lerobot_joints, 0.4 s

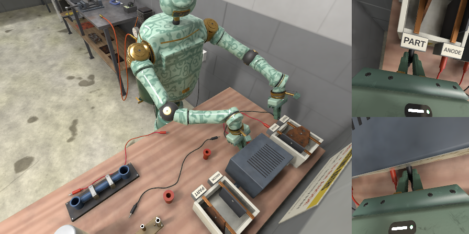R joints 62 8 -57 65 65 -86 -106, 626 -28 46, 42 20 -89, 0 -97 -22, 13. L joints 63 34 -53 78 78 -96 -118, 628 251 88, 41 -4 -91, -1 -100 3, 13. Torso joints 400. Base. Camera 797 -599 842, -51 41 -76, 62 78 0
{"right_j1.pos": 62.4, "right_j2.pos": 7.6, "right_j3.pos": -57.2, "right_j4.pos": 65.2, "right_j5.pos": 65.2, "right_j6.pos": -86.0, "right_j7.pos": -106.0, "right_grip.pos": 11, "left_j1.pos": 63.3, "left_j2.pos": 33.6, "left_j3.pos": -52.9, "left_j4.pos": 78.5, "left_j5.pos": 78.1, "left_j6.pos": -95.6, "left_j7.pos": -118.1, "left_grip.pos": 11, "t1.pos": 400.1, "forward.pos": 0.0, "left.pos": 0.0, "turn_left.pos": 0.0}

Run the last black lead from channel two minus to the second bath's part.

{"right_j1.pos": 62.3, "right_j2.pos": 7.7, "right_j3.pos": -57.3, "right_j4.pos": 65.7, "right_j5.pos": 64.7, "right_j6.pos": -85.8, "right_j7.pos": -105.8, "right_grip.pos": 27, "left_j1.pos": 63.2, "left_j2.pos": 33.9, "left_j3.pos": -52.8, "left_j4.pos": 79.1, "left_j5.pos": 77.8, "left_j6.pos": -95.3, "left_j7.pos": -118.0, "left_grip.pos": 27, "t1.pos": 400.1, "forward.pos": 0.1, "left.pos": 0.0, "turn_left.pos": 0.0}
